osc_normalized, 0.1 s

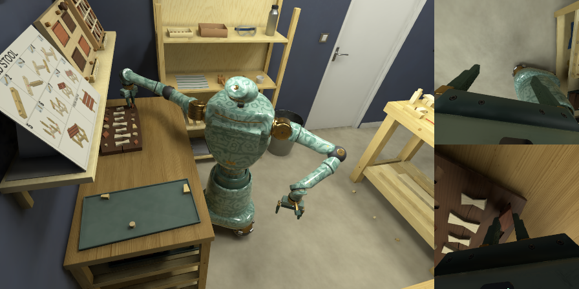R -45 -770 929, 0 0 -100, -95 31 0, 28. L 348 383 701, 0 0 -100, 0 -100 0, 110. Base. Camera 1269 128 1869, -75 -15 -64, -26 96 8

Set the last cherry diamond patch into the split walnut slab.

[-0.002, -0.005, -0.018, 0.000, 0.000, 0.000, 0.99, 0.000, 0.000, 0.000, 0.000, 0.000, 0.000, -1.00, 0.000, 0.000, 0.000]
